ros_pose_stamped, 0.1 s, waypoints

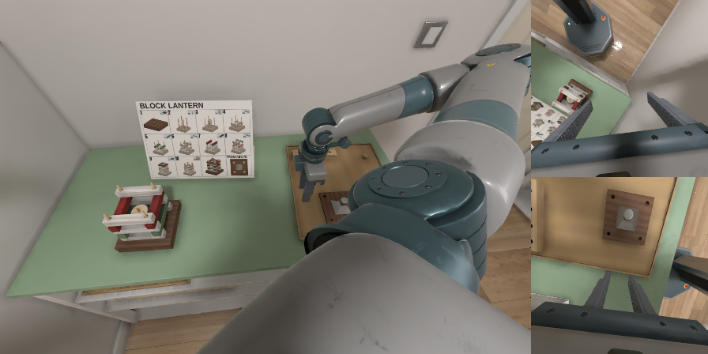R 306 -444 904, 0 0 -100, -75 66 0, 42. L 562 289 1241, 0 0 -100, 0 100 0, 128. Base. Head -46 50. Camera 108 -56 1486, 44 -46 -77, -72 -70 0
right_pose: {position: {x: 0.3060, y: -0.4437, z: 0.9038}, orientation: {x: 0.414, y: -0.910, z: 0.000, w: 0.000}}
right_gripper: {position: 0.0418}
left_pose: {position: {x: 0.5615, y: 0.2891, z: 1.2410}, orientation: {x: 0.000, y: -1.000, z: 0.000, w: 0.001}}
left_gripper: {position: 0.1280}
base: {forward: 0.0000, left: 0.0000, turn_left: 0.000}
head: {pan: -0.802, tilt: 0.879}

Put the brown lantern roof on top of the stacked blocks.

right_pose: {position: {x: 0.2258, y: -0.5307, z: 0.8842}, orientation: {x: 0.410, y: -0.912, z: 0.000, w: 0.001}}
left_pose: {position: {x: 0.5615, y: 0.2893, z: 1.2410}, orientation: {x: 0.000, y: -1.000, z: 0.000, w: 0.000}}
base: {forward: 0.0002, left: 0.0000, turn_left: 0.001}
head: {pan: -0.786, tilt: 0.877}
